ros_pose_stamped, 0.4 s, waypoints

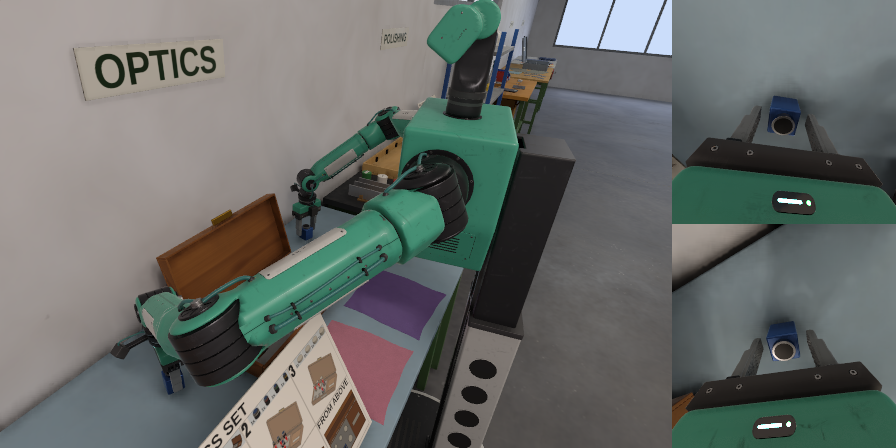R 555 -390 37, 1 0 -100, -39 -92 0, 65. L 577 379 38, 0 -1 -100, 81 -59 0, 66. Base. Camera 46 898 829, 25 -84 -48, -95 -32 6
right_pose: {position: {x: 0.5550, y: -0.3903, z: 0.0366}, orientation: {x: -0.980, y: 0.199, z: -0.005, w: 0.001}}
right_gripper: {position: 0.0648}
left_pose: {position: {x: 0.5770, y: 0.3794, z: 0.0383}, orientation: {x: 0.891, y: 0.454, z: -0.004, w: 0.004}}
left_gripper: {position: 0.0659}
base: {forward: 0.0000, left: 0.0000, turn_left: 0.000}

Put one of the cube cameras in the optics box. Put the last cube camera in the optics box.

right_pose: {position: {x: 0.5546, y: -0.3902, z: 0.0368}, orientation: {x: -0.980, y: 0.199, z: -0.005, w: 0.001}}
right_gripper: {position: 0.0018}
left_pose: {position: {x: 0.5767, y: 0.3797, z: 0.0378}, orientation: {x: 0.889, y: 0.458, z: -0.004, w: 0.004}}
left_gripper: {position: 0.0259}
base: {forward: 0.0000, left: -0.0001, turn_left: 0.000}
